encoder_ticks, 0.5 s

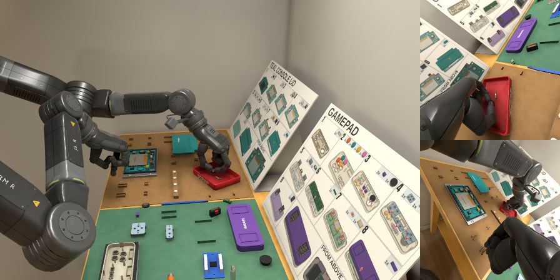R joints 40 15 -64 125 13 -105 59, 356 11 65, 0 0 -100, 98 22 0, 0, tips 21 44 80, 17 47 124, 6 43 74, -10 40 66, -22 38 60. L joints 59 2 -45 48 49 -59 -17, 636 -1 14, 0 0 -100, -71 70 0, 1, tips 18 -35 106, 18 -57 107, 7 -45 63, -10 -43 56, -22 -42 51. Torso joints 333. Base. Camera 279 -889 538, 33 85 -41, 93 -36 -1
2505,2222,1322,3471,2195,852,2721,0,21,44,80,17,47,124,6,43,74,-10,40,66,-22,38,60,2723,2075,1533,2589,2601,1379,1851,1,18,-35,106,18,-57,107,7,-45,63,-10,-43,56,-22,-42,51,333,0,0,2048

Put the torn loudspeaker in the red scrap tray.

2505,2222,1322,3471,2195,852,2721,0,22,45,80,18,47,124,7,43,74,-10,40,66,-22,38,60,2717,2070,1533,2576,2600,1394,1842,0,18,-39,104,19,-54,106,7,-45,63,-10,-43,56,-22,-42,51,333,0,0,2048
